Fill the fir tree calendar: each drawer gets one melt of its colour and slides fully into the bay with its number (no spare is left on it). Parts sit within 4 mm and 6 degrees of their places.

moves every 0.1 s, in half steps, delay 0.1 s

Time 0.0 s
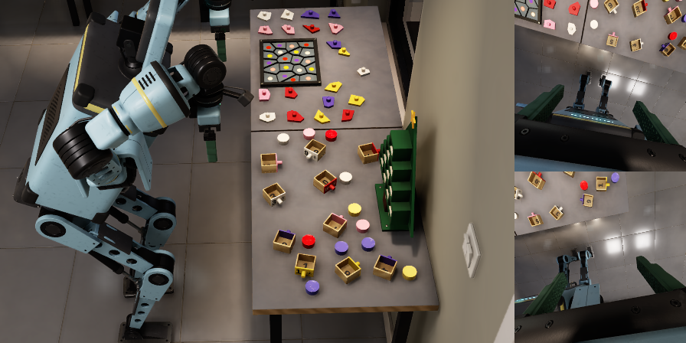C547 R463794549500600499505499400110e399769520 L466796639499600500505500400110e449778704

hold
R500496500e504502494 L500496500
R498486501e511500485 L498486501e496484500
R497472499e515490479 L497472499e493470499
R497460499e514478481 L497458499499500498500e490460498
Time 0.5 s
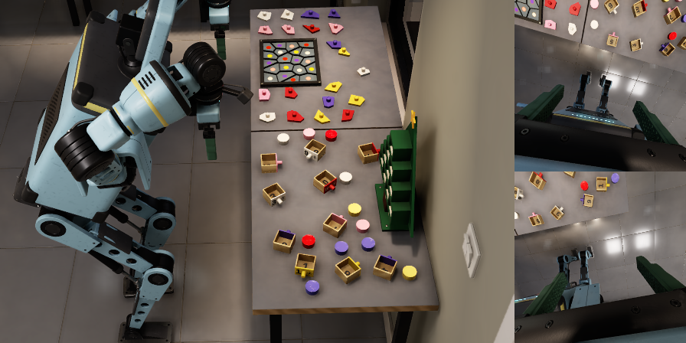C547 R462791549500600499506499400110e401769518 L466793639499600500505500400110e448775704

R498450501e512470488 L497450499e490454496
R498444501499500498500e510466494 L498444501e488452492
R498450501e505464496 L498450501e491456493
R497458499e500464496 L498458501e492458497
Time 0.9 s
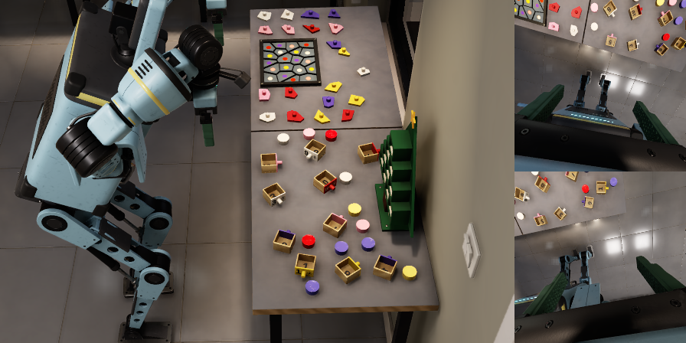C547 R462779549501600499505499400110e403761516 L465781639500600500505500400110e445765703

R499460498502500499500e498462496 L500460500501500497500e492458497
R500462500e498460496 L500460500e493458499
R498458501e499458498 L497458499e490458498
R498456501e498456501 L498456501e490456498
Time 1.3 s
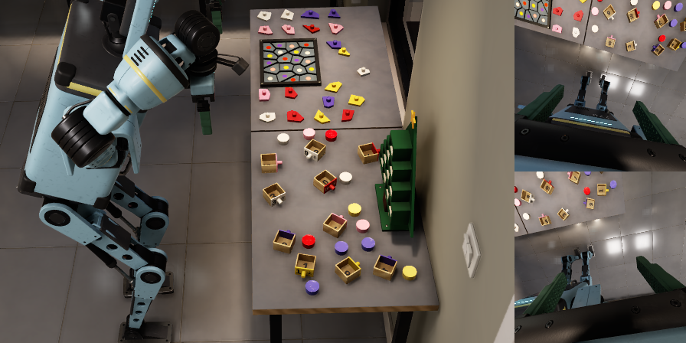C547 R461770549501600500505500400110e403752515 L465772639501600500505500400110e443755703

R498460501e496456500 L498460501e491458499
R498462501e496456500 L500460500e490458498
R500462500e496456500 L500460500e488460496
R502462499e496454502 L502462499e488460496
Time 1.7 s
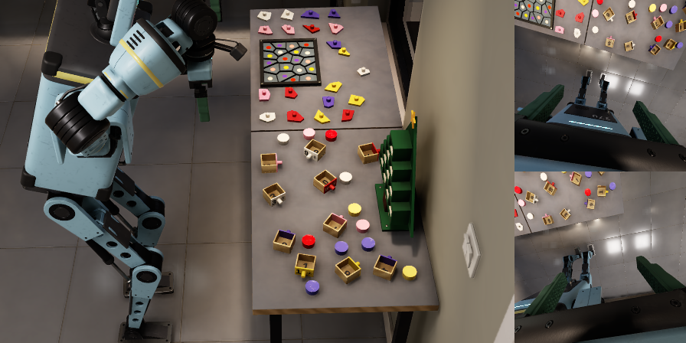C547 R461761549501600500505500400110e402742516 L464763639501600500505500400110e441746702

R504468500e496454502 L504470500e488462496
R507480501499500503500e498458501 L507482501499500503500e487468501
R509496501e506478500 L509496501500500504500
R509504501 L509504501
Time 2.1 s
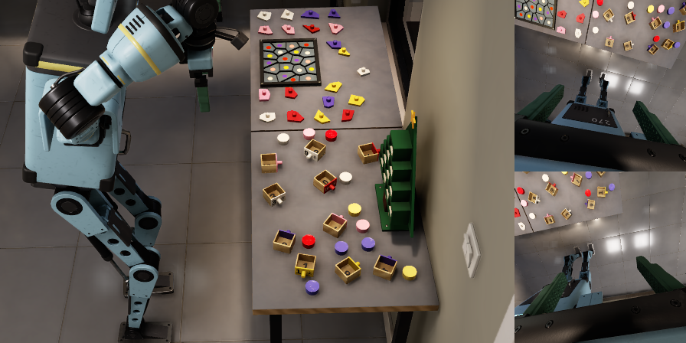C547 R462756550500600499505499400110e402734516 L465758639500600500505500400110e438739702

hold
hold
hold
R496498500500500500500
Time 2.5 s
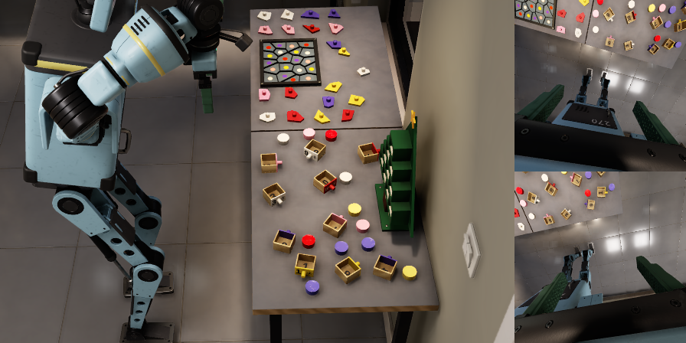C547 R463757549500600499505499400110e403735516 L466759639499600500505500400110e439740701

B502498500
B506494499
B512488499
B519482498
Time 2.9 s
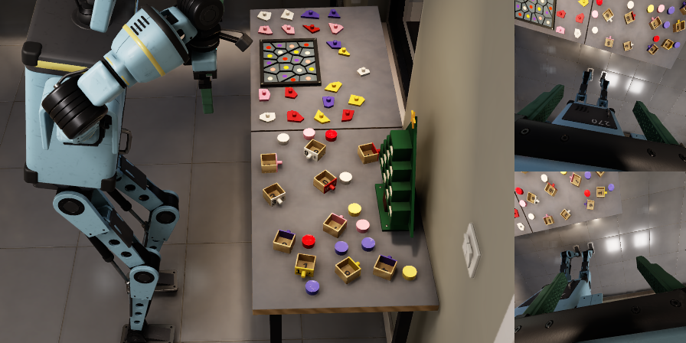C547 R465757547500600499505499400110e405735513 L468759637499600500505500400110e442740699

L504500494 B524477497
B528473497
B532469497
R500498500 B535466496
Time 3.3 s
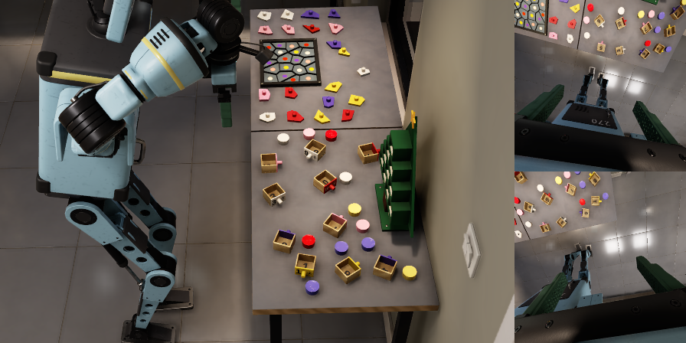C547 R477757535500600499504499400110e417735502 L481759625499600500504500400110e455740687

B536465496
B537465496
B536465496
B534467496
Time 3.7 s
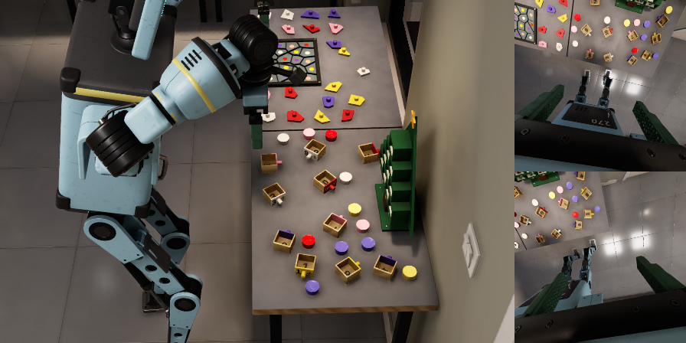C547 R493757519500600499503499400110e432735487 L498759608499600500502500400110e472740672

B532470496
B529473497
B524477498
B518482498
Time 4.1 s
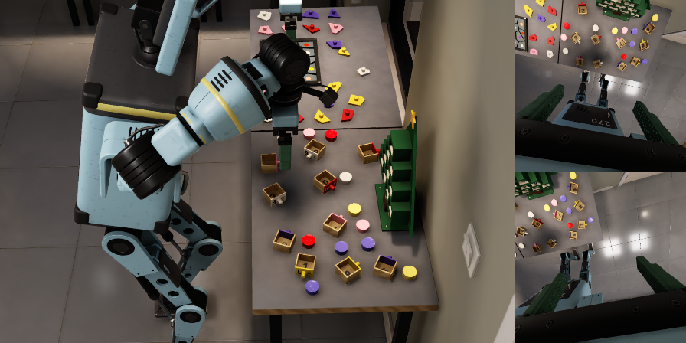C547 R505757506500600499502499400110e444735475 L512759595499600500502500400110e486740659

B513487498
B507493499
hold
hold
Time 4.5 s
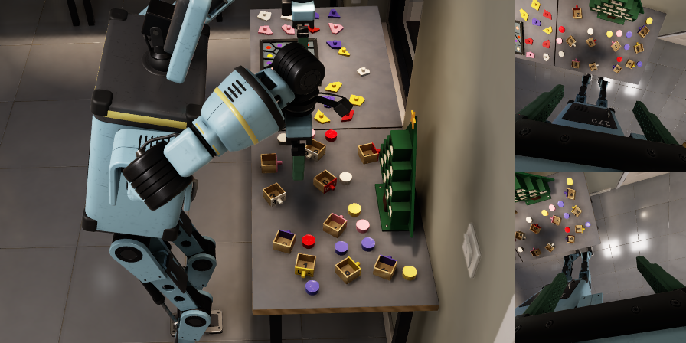C547 R509757502500600500502500400110e447735471 L515759591499600500501500400110e490740655

hold
hold
hold
hold
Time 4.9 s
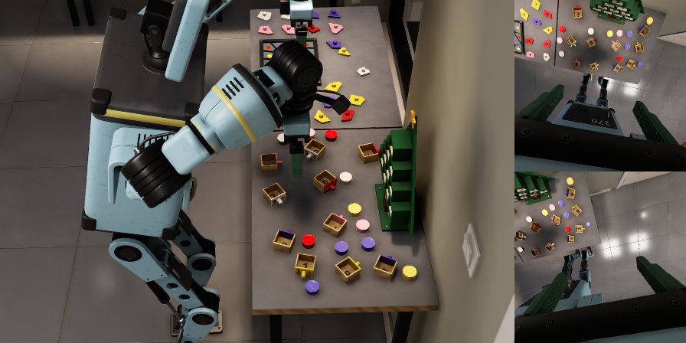C547 R508757503500600499502499400110e447735471 L515759592499600500501500400110e490740655

R500500500
R500500500502502499500
R504504498505506496500
R507506497508508494500
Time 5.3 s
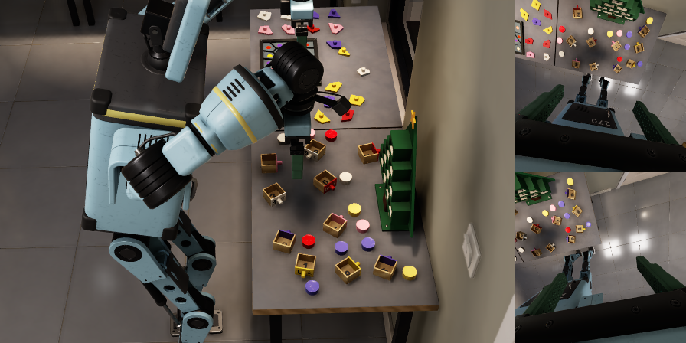C547 R509757503501600501500501400110e447735470 L515759592499600500501500400110e490740655

R509506496510510494500
R511508495514514492500
R514510496515516489500e484512483
R516512496519518488500e482514482
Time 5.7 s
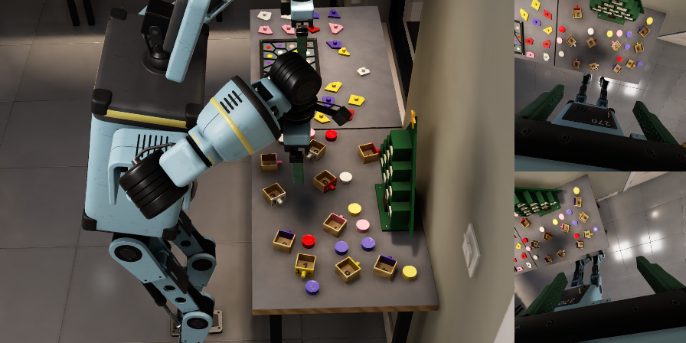C547 R511759502508599510490511401110e444738467 L515759592499600500501500400110e490740655

R518510497521520489500e484520476
R522512495526524489500e485526474
R524512496530526488500e481528471
R527512497531528487500e482534468
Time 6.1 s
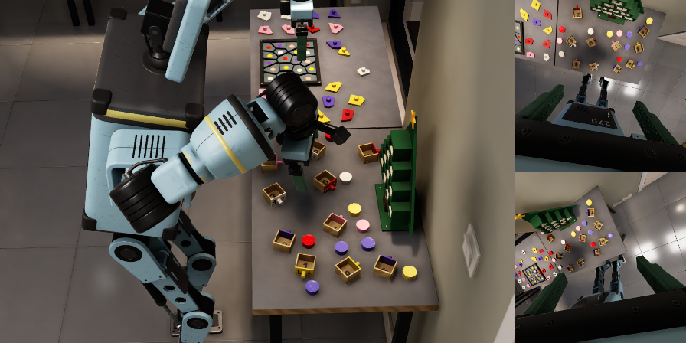C547 R516762501519594527475531408110e441743461 L515759592499600500501500400110e490740655

R529506497536528487500e481536469
R530510498540530488500e482542466
R532506500543532489500e482548466
R534502499546532492500e484550468
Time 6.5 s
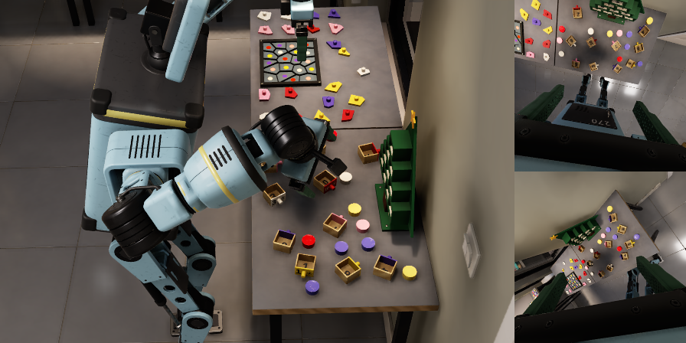C547 R522764501536581546461558429110e437752454 L515759592499600500501500400110e490740655

R535502501552532494500e489556468
R536494503556532494500e487560469
R538494502561532496500e492564471
R538490502565530499500e495568472
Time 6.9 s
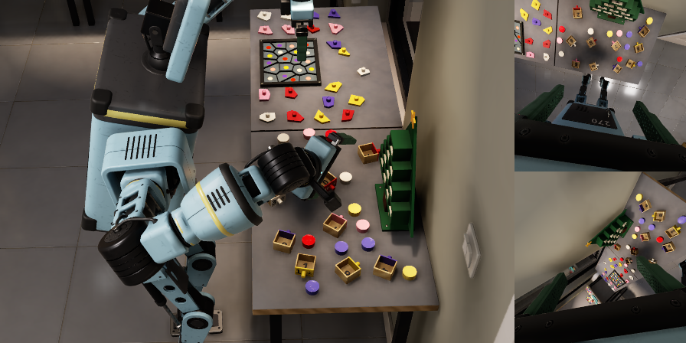C547 R531763502553555565451582470110e434765448 L515759592499600500501500400110e490740655

R536486504567528500500e498570475
R536484504571526503500e504574479
R536484503574522506500e508578482
R534480503579518508500e514580486
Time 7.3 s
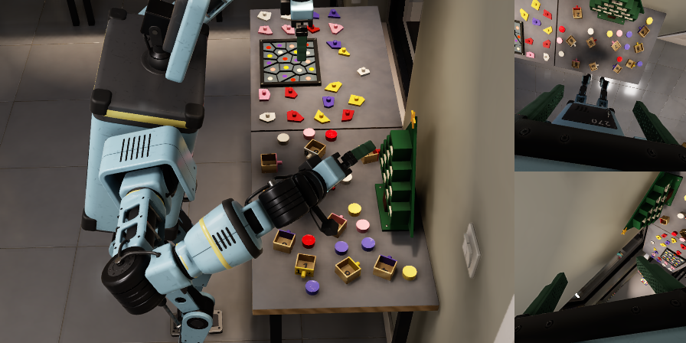C547 R539760503565519573447581526110e435781443 L515759592499600500501500400110e490740655

R532476504582516509500
R532480504583512513500
R530482505584506515500
R529484507584502515500
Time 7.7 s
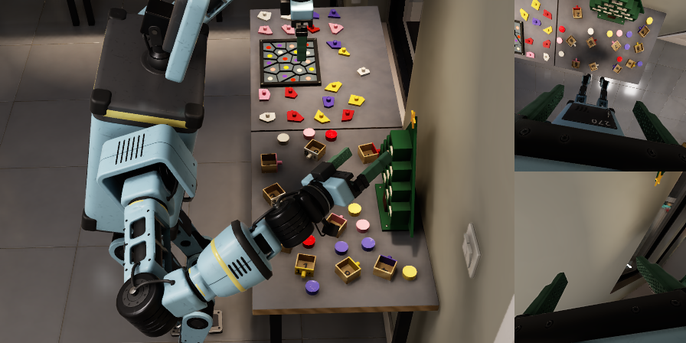C547 R545755504571480567445544571110e440797442 L515759592499600500501500400110e490740655

R526484511585498517500
R522486512586494519500
R521492515586490519500e553576523
R521498519586486519500e557568528
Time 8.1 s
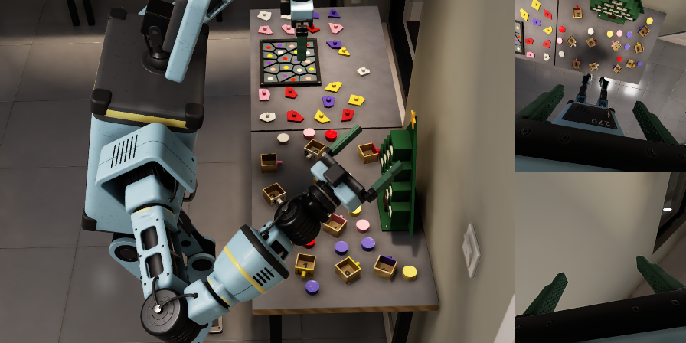C547 R550752507574453548439485578110e450813445 L515759592499600500501500400110e490740655

R521504524585484521500
R522516526584482526500e557552537
R525528529581480529500e555546538
R526542532581478533500e554540541
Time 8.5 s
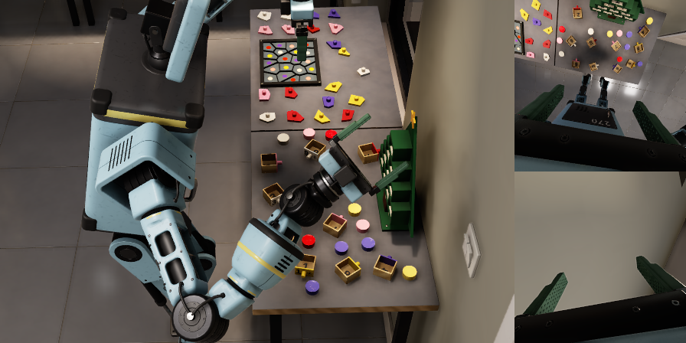C547 R555755513579444525439433541110e463824453 L515759592499600500501500400110e490740655

R531562539581478540500e551534539
R531576550582476546500e548522538
R531592559578472552500e542512533
R527602565573472556500e536500524
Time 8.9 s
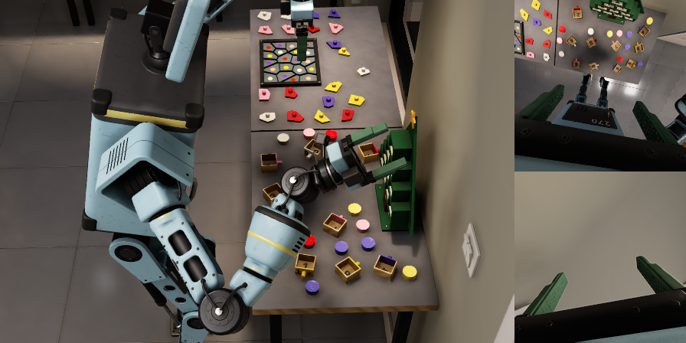C547 R562771524592463513466408481110e473830461 L515759592499600500501500400110e490740655

R518608564566476559500e528490516
R508610562558480561500e524484510
R500612556552486558500e520482507
R491612551548492558500e518482506
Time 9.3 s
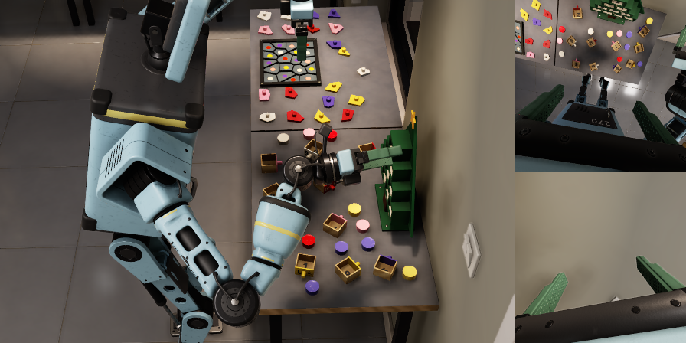C547 R565795537598500519512422438110e479828464 L515759592499600500501500400110e490740655

R482606544542496559500e517480504
R472604538537502558500e515480505
R467600531532506556500e515482505
R462590524529510553500e512482504
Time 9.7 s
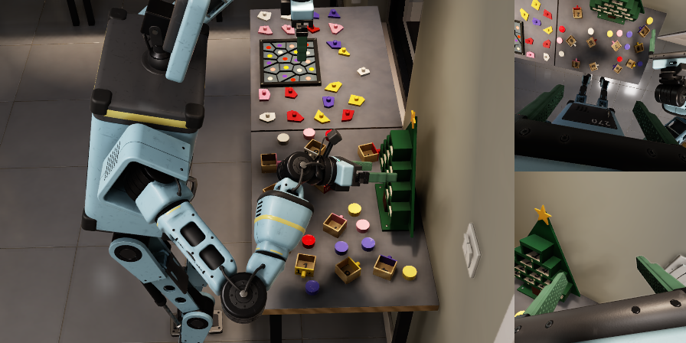C547 R559818546591535524538455420110e482824465 L515759592499600500501500400110e490740655

R458588518523512551500e512486504
R456576514517514547500e512484504
R454572508513516542500e510486504
R456562503512518538500e510486502
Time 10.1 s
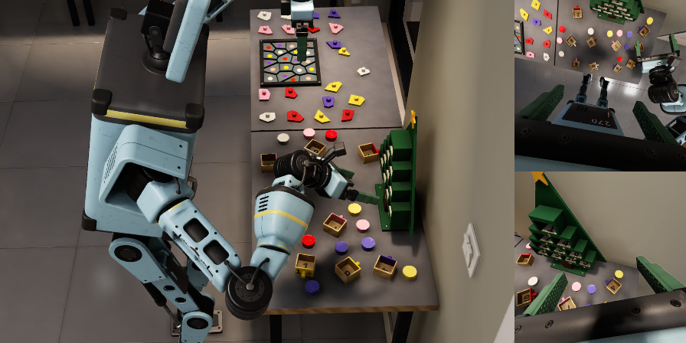C547 R550835549576561522541482410110e484821466 L515759592499600500501500400110e490740655

R456558499508516536500e508488503
R458548498505516533500e508488503
R462540496503516529500e508488503
R465536495502514525500e505490502
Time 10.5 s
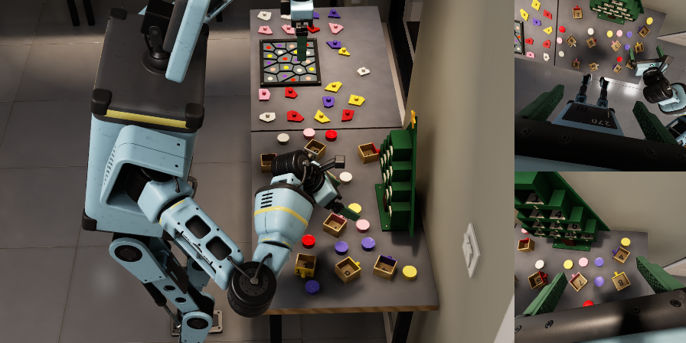C547 R541847548561578516532495405110e486818466 L515759592499600500501500400110e490740655

R469530493502512521500e504494500
R474522494501510517500e504494500
R478518494499508513500e503496501
R485510495499508509500e503494501
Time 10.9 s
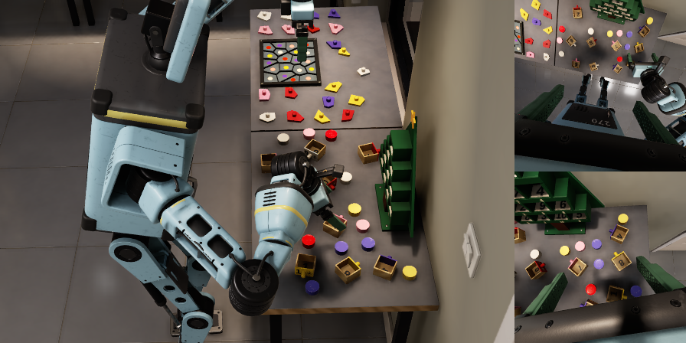C547 R535852547551585512524500403110e487817466 L515759592499600500501500400110e490740655

R490508498
R496506500499502503500
hold
hold
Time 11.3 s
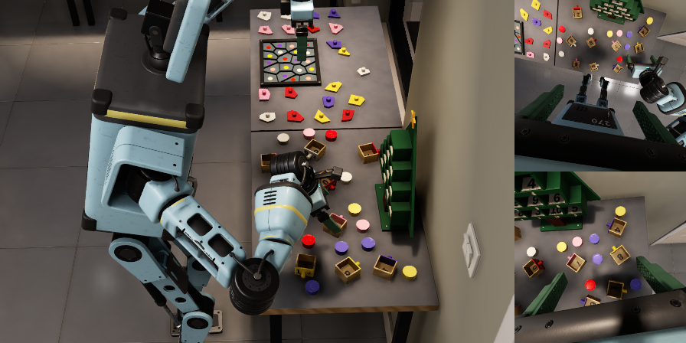C547 R534853547549586511522500402110e487817466 L515759592499600500501500400110e490740655

hold
L504522509500502496500e494496522
L510548520499504492500e495500545
L515572531500504489500e504516561
L518588538501504487500e512530566
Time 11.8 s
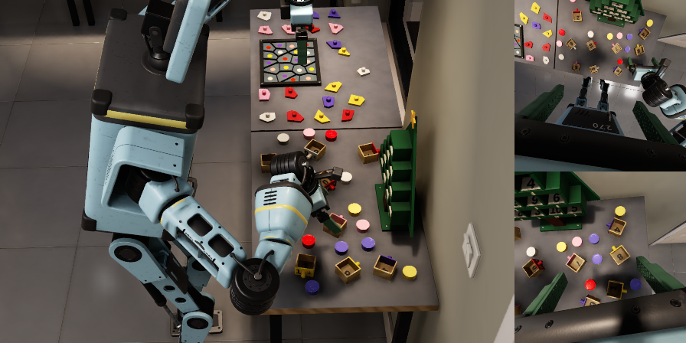C547 R534853546549586511522500402110e487817466 L516766595503600500499500400110e490741664

L521596539500506485500e512538571
L520594537498506486500
L519598540498506486500
L518594538499506483500
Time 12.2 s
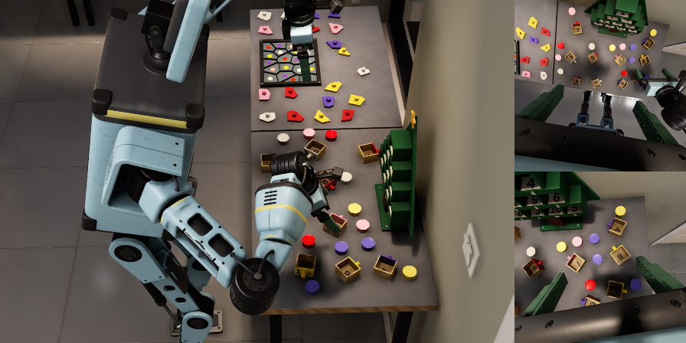C547 R534854547549587511522500402110e487817466 L520787603514599499495500400110e493750678

L519596540500506485500
L518594538498506486500
L520594537498506486500
L520594537498508486500
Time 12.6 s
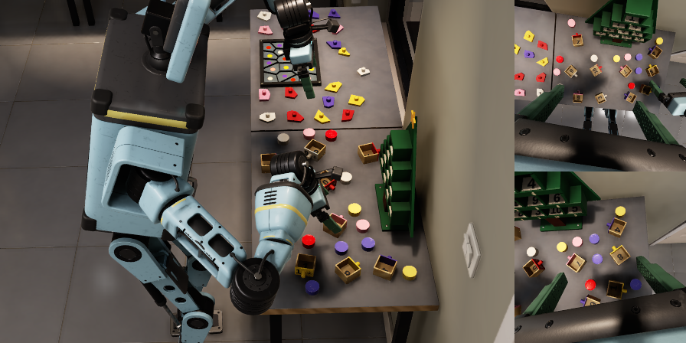C547 R534853547549586511522500402110e487817466 L524808612526596498491500400110e494761690

L518594538498508484500
L518594538498506484500
L518594538498506486500
L520594537498506486500e488556540
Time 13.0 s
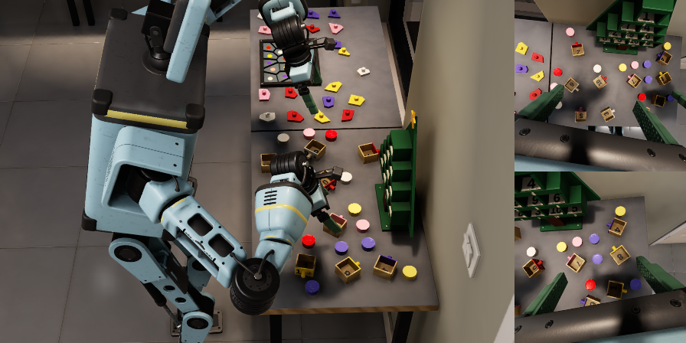C547 R534853547549586511522500402110e487817466 L528829620537593494485500401110e493774700

L520594537498506484500e485554537
L517588536498506484500
L512572528497504488500
L510544520499502492500
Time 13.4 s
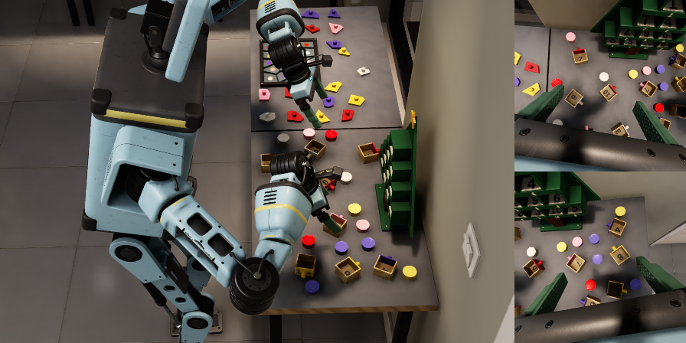C547 R534854547549587511522500402110e487817466 L532849628547588491481500402110e489786707

L506522508
L501508502
L500500500
hold
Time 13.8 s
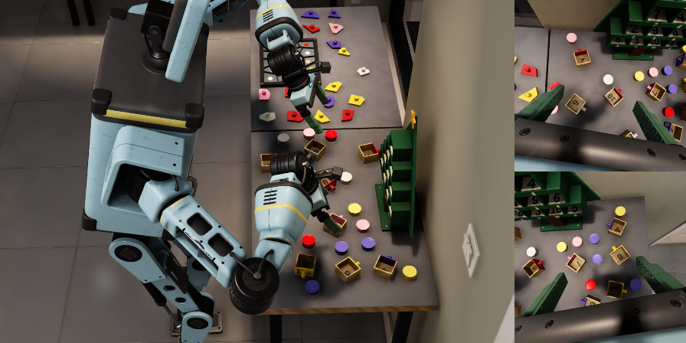C547 R534853547549586511522500402110e487817466 L533853630549587490480500402110e489788708

R500500500
hold
hold
L501498502
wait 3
R492502475501498502460 L488518512500494506460
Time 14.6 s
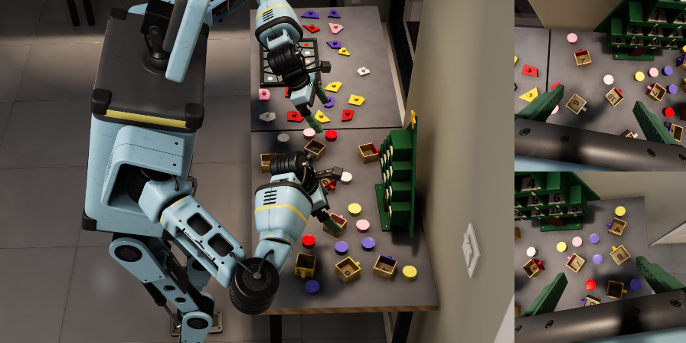C547 R534853547549586511522500402110e487817466 L533853630549587490480500402110e489788708

R480502448500498504460 L475540528502488514460
R470504422499498507460 L462558539502482521460e488518514
R465506404499496507460 L455570549502478525460e486522514
R463508396497496508473 L452574552503474527500e482528520
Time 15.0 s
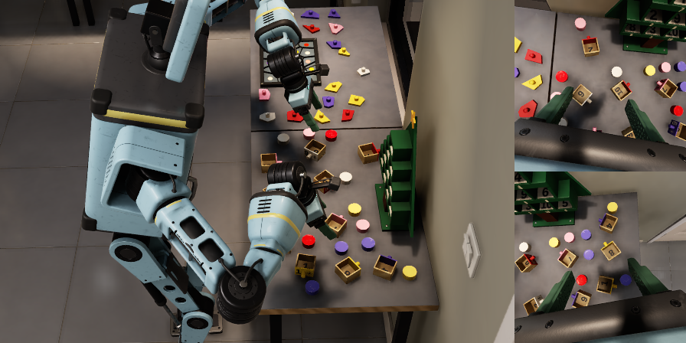C547 R529854534546588511523500403070e472812454 L527863637539592496491500400068e486792711

R462506397498496510500 L450576551501474528500e480532519
R462504397499496509500 L451574553499476529500e474528522
R462508397498498510500 L448576552497476529500e474530522
R462506399497498508500 L451572549496474528500e472528522
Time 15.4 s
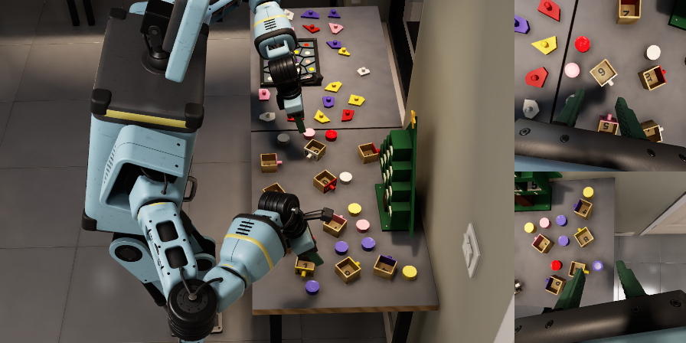C547 R521856511540591511526500404050e448802443 L516879648519598502510500400050e481798716

R464506402497496508500 L455568547496476526500
R471504421498496505500 L463554537496482521500
R480504448500498504500 L474538526497488514500
R491502473499500503500 L488518514499494507500
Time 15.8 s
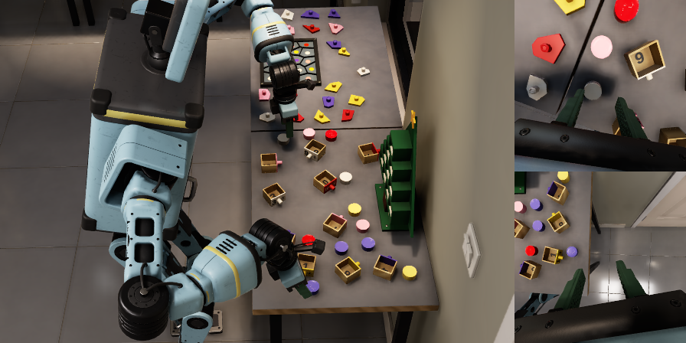C547 R514857492535593510529500404050e432794441 L507893657501600500526500403050e476803720

hold
hold
hold
L498518501
